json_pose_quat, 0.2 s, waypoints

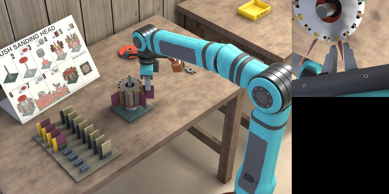R 583 55 925, -1 0 -100, 77 -64 0, 14. Camera -522 830 2025, 62 -43 -65, -59 -81 -3
{"arm": {"position": [0.583, 0.055, 0.925], "rotation": [0.000, 0.904, 0.427, -0.004], "gripper": 0.014}}

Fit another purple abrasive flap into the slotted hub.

{"arm": {"position": [0.584, 0.076, 0.961], "rotation": [0.000, 0.904, 0.427, -0.003]}}
